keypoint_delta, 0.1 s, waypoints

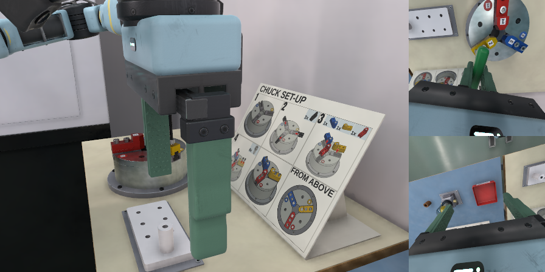R -22 113 217, 0 100 0, -36 0 93, 110. L -96 160 823, 1 100 0, -7 1 100, 17. Base. Camera 413, -1 31 95, 100 2 0

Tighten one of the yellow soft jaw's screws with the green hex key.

R500500500 L500493500503500483494500518 B500500500
